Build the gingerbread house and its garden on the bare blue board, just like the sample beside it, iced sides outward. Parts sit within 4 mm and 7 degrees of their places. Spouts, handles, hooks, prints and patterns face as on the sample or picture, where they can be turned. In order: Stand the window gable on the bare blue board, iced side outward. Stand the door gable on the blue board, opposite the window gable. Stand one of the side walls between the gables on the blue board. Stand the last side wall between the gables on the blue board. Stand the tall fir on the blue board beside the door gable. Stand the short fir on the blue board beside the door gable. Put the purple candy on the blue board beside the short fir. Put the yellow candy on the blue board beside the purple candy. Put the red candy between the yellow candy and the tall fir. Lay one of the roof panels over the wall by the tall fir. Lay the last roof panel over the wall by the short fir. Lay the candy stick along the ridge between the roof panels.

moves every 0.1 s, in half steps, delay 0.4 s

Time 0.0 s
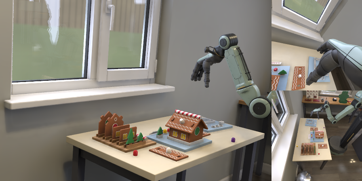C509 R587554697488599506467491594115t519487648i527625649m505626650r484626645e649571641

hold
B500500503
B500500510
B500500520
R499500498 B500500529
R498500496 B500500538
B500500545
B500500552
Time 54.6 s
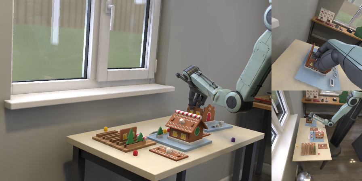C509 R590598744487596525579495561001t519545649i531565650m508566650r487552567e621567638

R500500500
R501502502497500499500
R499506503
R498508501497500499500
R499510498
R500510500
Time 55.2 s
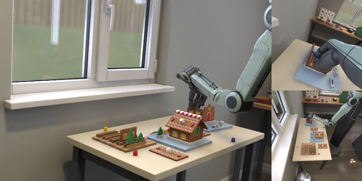C509 R590599744487596525579495561001t519545649i531565650m508566650r487552567e621567638

R500510500
R500510500
R500510500
R500510500
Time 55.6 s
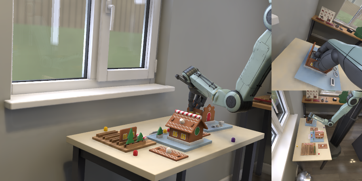C509 R590600744488597523579496561001t519545649i531565650m508566650r487552567e621566638

hold
R500502500
hold
hold
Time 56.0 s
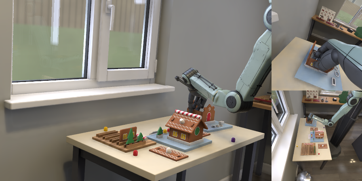C509 R590603744488597523579496561001t519545649i531565650m508566650r487552567e621567638

Rt501508498i499496499m500496498
Rt501500500i500499500m500499500
Rt500499500i500501500m500501500
hold
R500502500t500500499i500501500m500501500
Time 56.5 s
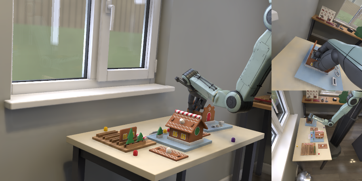C509 R590604744488597523579496561002t519545649i531565650m508566650r487552567e621567638

Ri500501500m500502500
Rt500496500i500505500m500505500r500500501
Rt500493500i500508499m500506500r500498505
Rt500495500i500506500r500497508
Rt500499500r500497508
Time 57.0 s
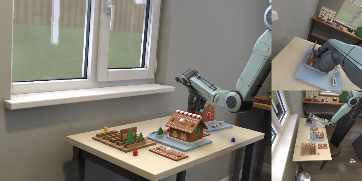C509 R590604744488597523579496561006t519543649i531567650m508568650r487552567e621567638

Rr500499506
Rr500500504
R501492497
R501478497
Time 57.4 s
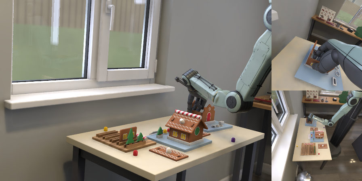C509 R590604744488597523579496561018t519537649i531574650m508574650r487549574e621567638

R501462493r500500501
R498446487
R486438471499496498500
R467436449497490495500
